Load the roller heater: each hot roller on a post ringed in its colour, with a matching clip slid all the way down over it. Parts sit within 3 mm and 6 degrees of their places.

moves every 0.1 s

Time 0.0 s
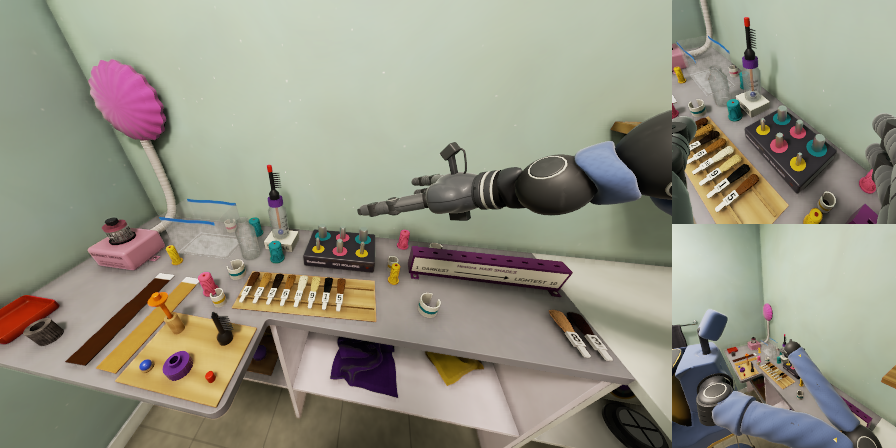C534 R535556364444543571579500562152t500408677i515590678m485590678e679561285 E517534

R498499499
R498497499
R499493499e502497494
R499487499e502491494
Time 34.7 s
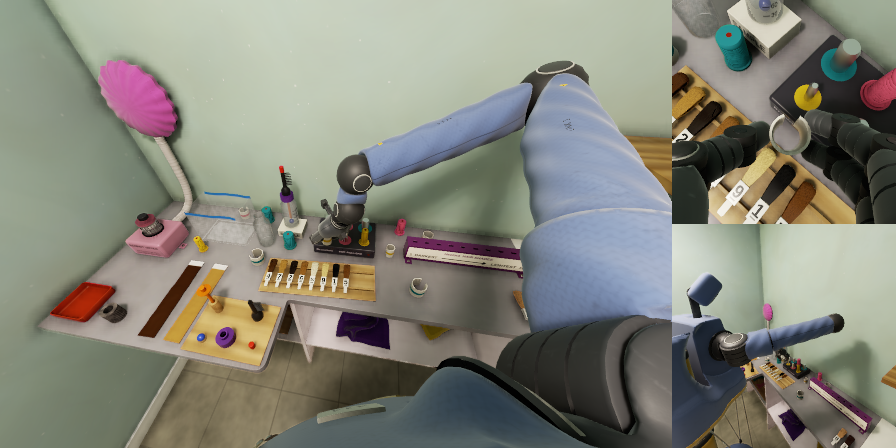C544 R495646388475586544587500550027t500478676i515527678m485527678e611532379 E481544

R546485517500513499500e540493479
R546485517500512499500e538496478
R547486517500512498500e541497476
R545486517499511499500e540499474
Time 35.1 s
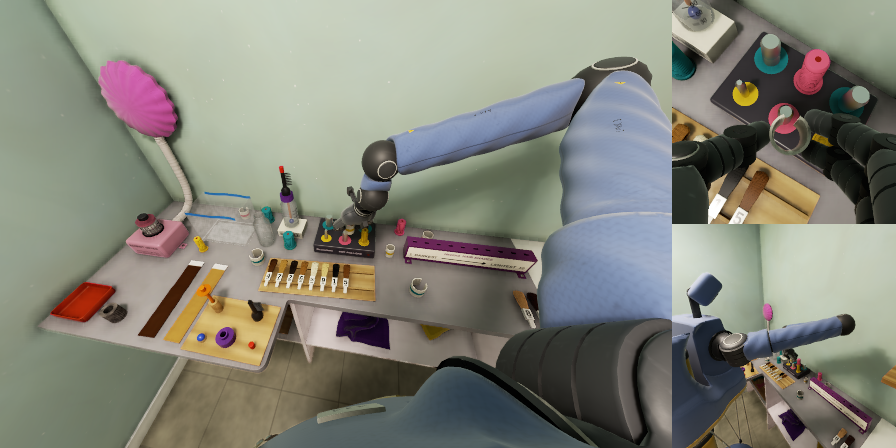C544 R515640396483586548594499534027t500478676i515527678m485527678e628529370 E481544

R541491516500509499500e538505475
R534498513500506499500e532508478
R521505508500503499500
R510510503
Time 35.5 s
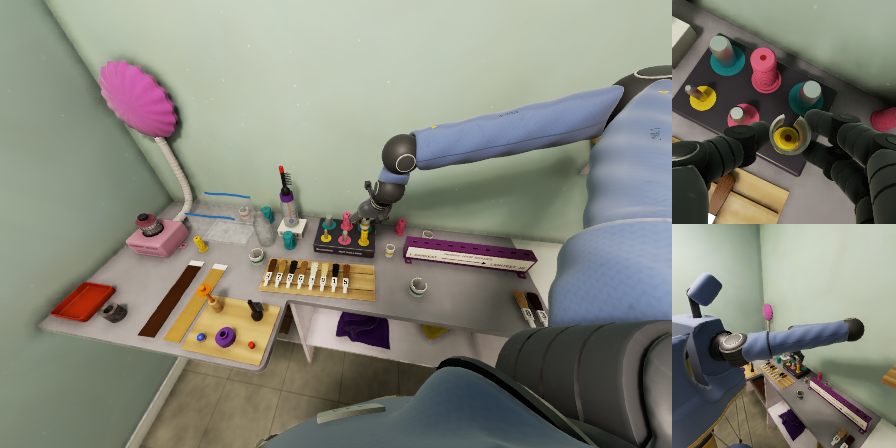C544 R527640401487587548596499527027t500478676i515527678m485527678e640531361 E481544

R502507500
hold
R499499498
hold
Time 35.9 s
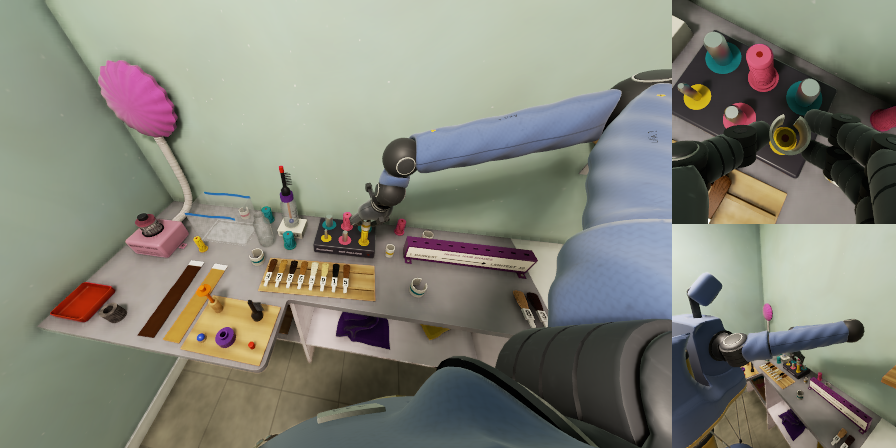C544 R528642402488587548596499527027t500478676i515527678m485527678e641532361 E481544

hold
R499503498
R499508497
R499511497
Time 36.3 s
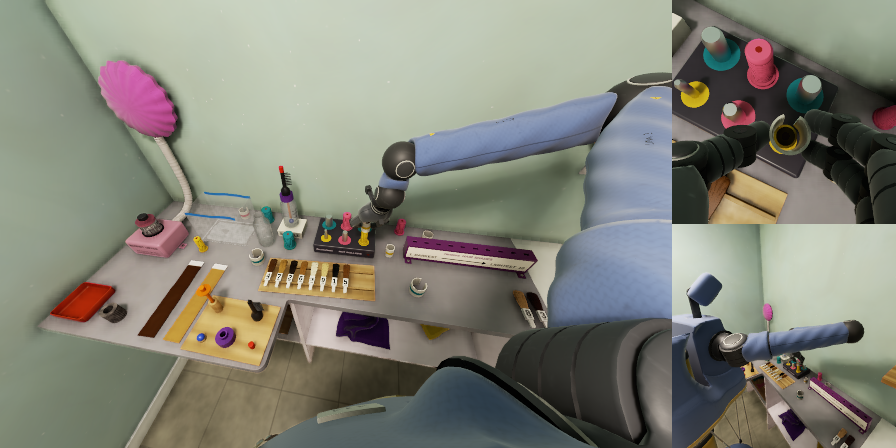C544 R528645401488587548596499527027t500478676i515527678m485527678e641534361 E481544

R499510498
R499512499
R499515498
R500519498e502511500
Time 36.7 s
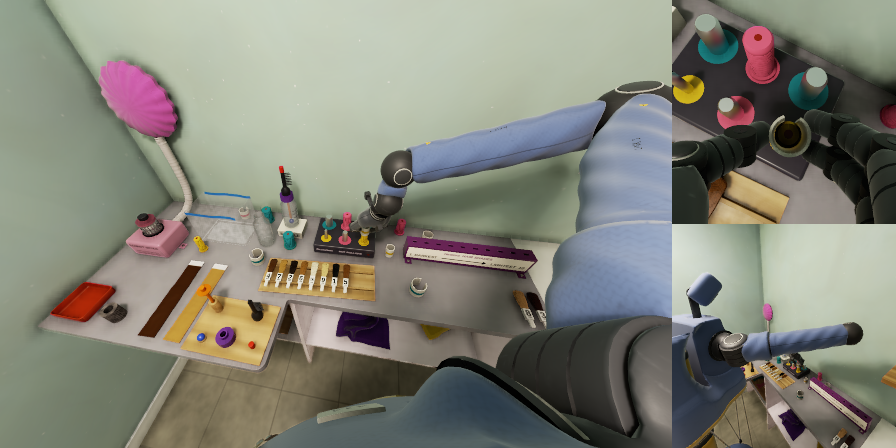C544 R528651401488587548596499527026t500478676i515526677m485527677e640537363 E481544

R500521499e502512500
R499522499e502514500
R499521498e502514500
R499517498
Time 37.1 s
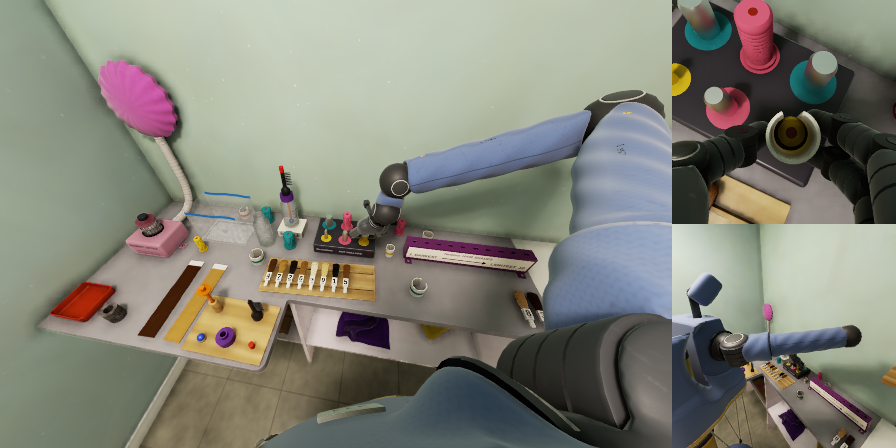C544 R528659401488587548596499527025t500478676i515527678m485524677e639541364 E481544

R500513498
R500506498t500507498i500491498m500498500
Rm500497500
Rt500504499m500498500
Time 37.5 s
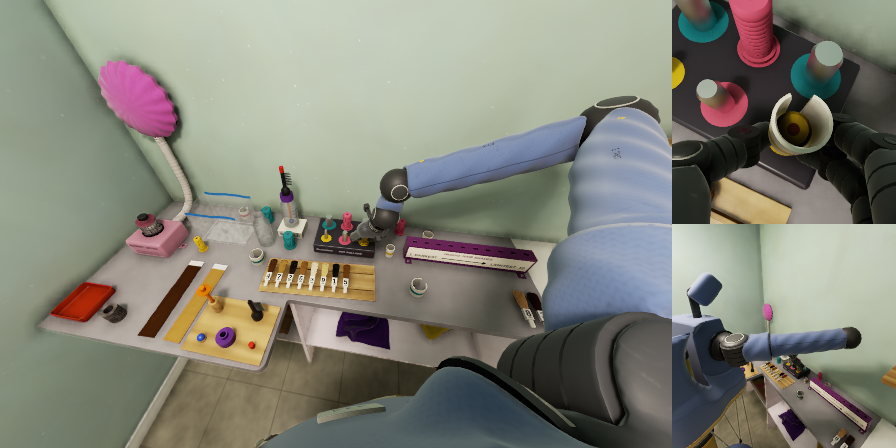C544 R528663401488587548596499527018t500482675i515524677m485521676e639543364 E481544

hold
Rt500506499m500498500
hold
Rt500503499i500497499m500499500
R499499499t500500499i500499500m500500499
Rt500498500i500501500m500502500
Rt500497500i500503500m500503500
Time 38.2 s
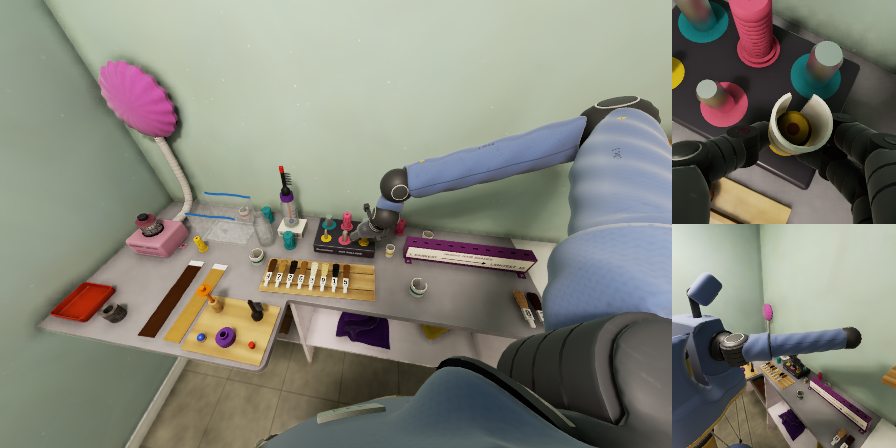C544 R528663401487587548596499527021t500480676i515525678m485522676e639543364 E481544

Rt500496500i500504500m500504501
Rt500489500i500508500m500509501
Rt500489500
Ri500503501
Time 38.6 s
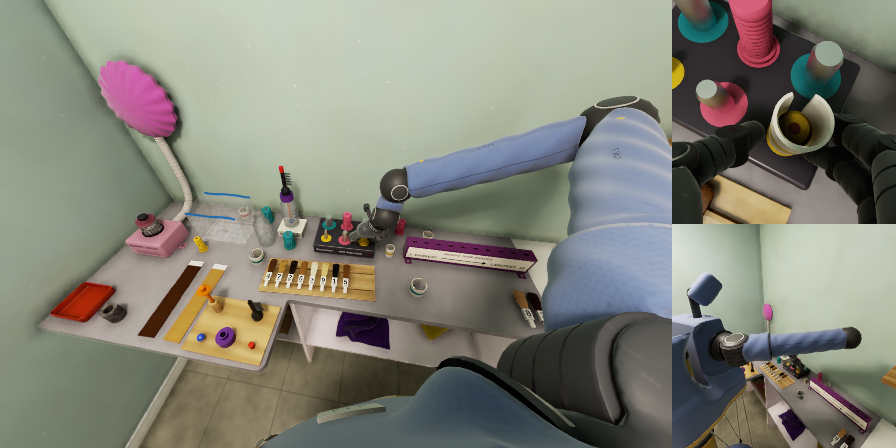C544 R528663401488587548596499527039t500470676i515532678m485530677e639543364 E481544

Rt500496501m500503501
hold
hold
Rt500499500
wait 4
R499494499
R499487499
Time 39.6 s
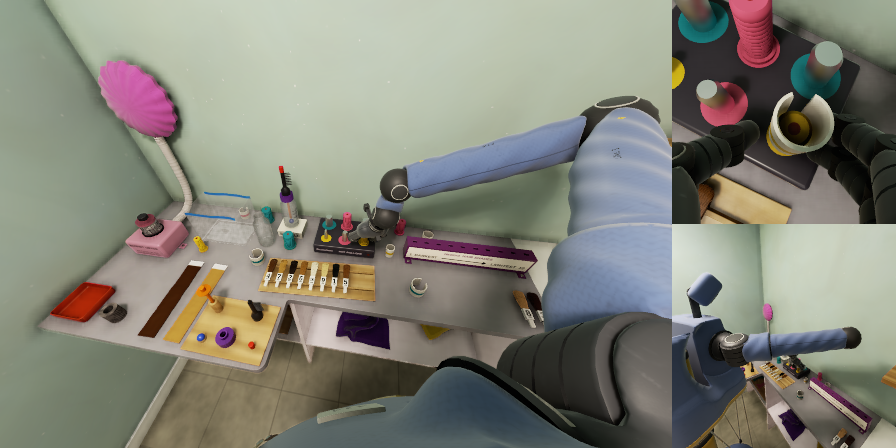C544 R528662401487587548596499527043t500466677i515532679m485532678e639543364 E481544

R500481499
R500478500
R500478500
R500481500e505491495
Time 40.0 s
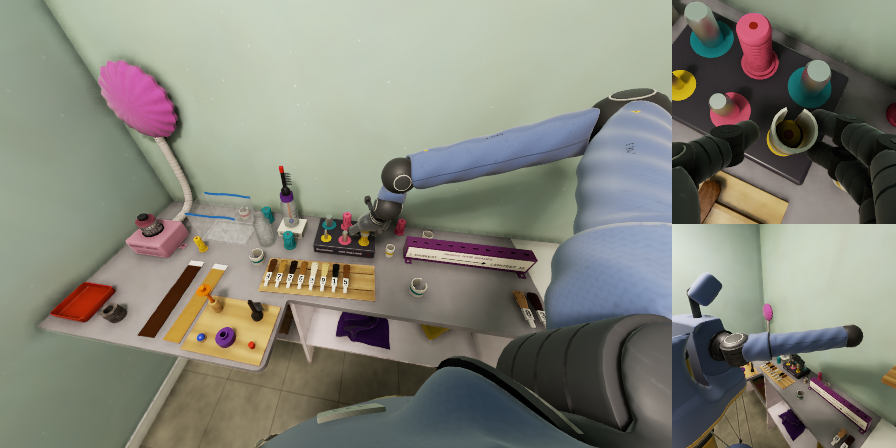C544 R529654402487587548596499527043t500466677i515532679m485532678e641539362 E481544

R500487499e504493496
R499493499
hold
hold
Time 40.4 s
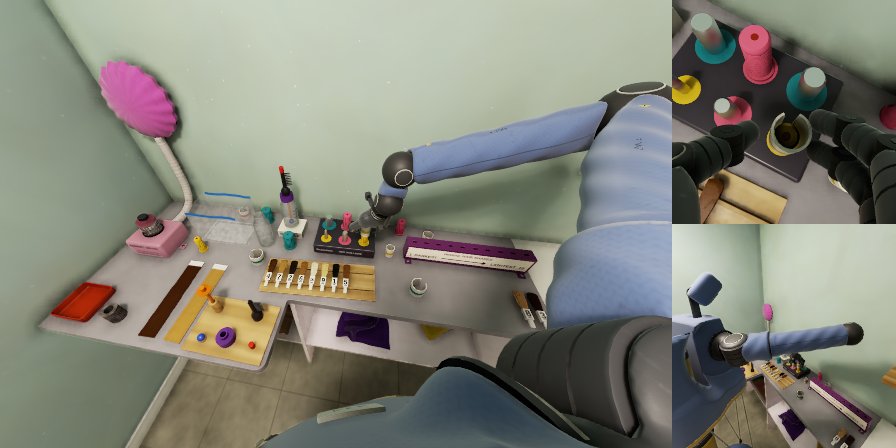C544 R529651402487587548596499527043t500466677i515532679m485532678e641537362 E481544

Rt500505500i500494500m500495500
R500498498
Rt500505500i500494500m500495500
R499498498t500505500i500494500m500495500
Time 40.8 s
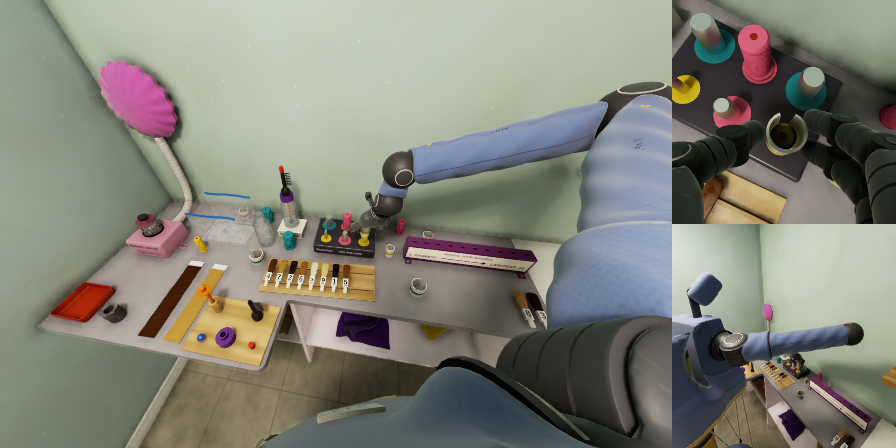C544 R529651402488587548596499527034t500471677i515526679m485528678e641537362 E481544

Rt500505500i500494500m500495500
Rt500505500i500499499m500495500
Rt500500499i500499499m500499500
Rt500508497i500491497m500494498
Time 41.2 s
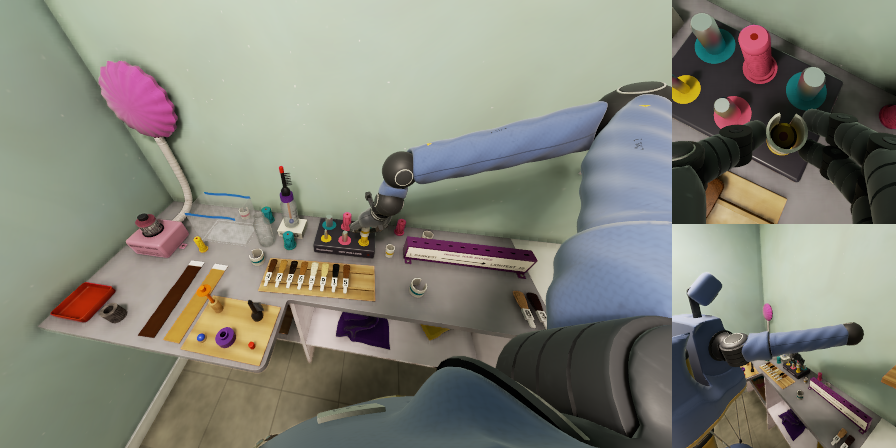C544 R529651402488587548596499527029t500474677i515526679m485525679e641537362 E481544

Rt500515494i500485495m500489496
Rt500516495m500488496
hold
Ri500487496
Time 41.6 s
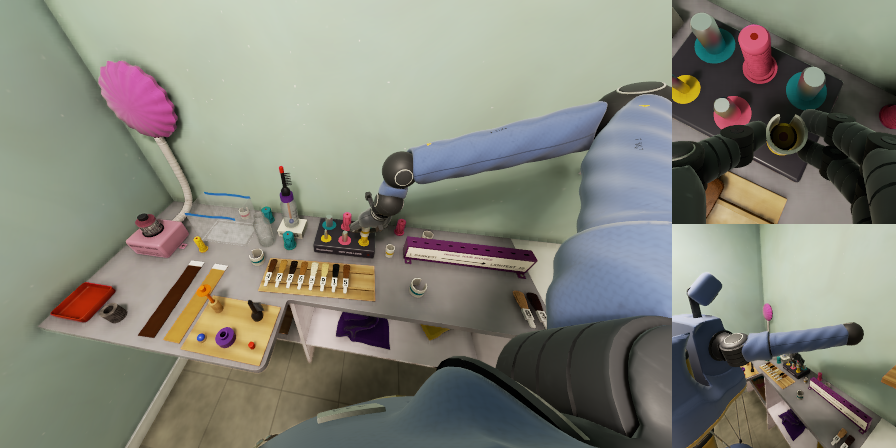C544 R529651402488587548596499527026t500475676i515523678m485523678e641537362 E481544

hold
hold
R499497499
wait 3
R499502498
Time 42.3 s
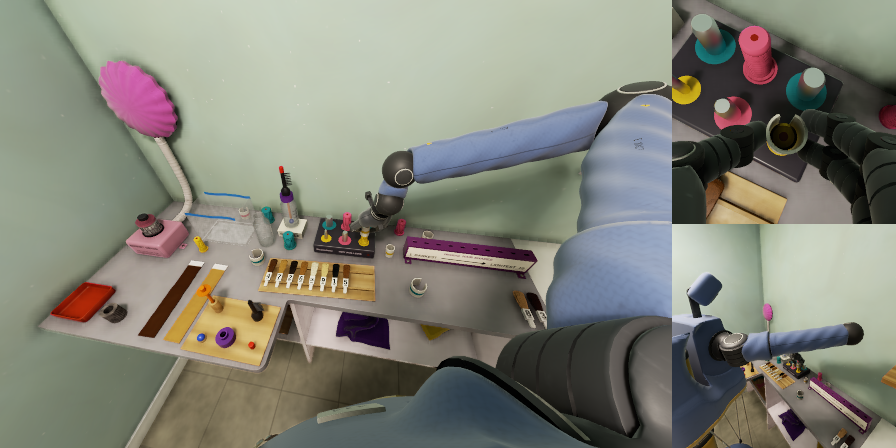C544 R529651402488587548596499527026t500475676i515523678m485523678e641537362 E481544

R499507498
R499508498
R499509498t500516494i500485496m500487496
Rt500518493i500483495m500485495
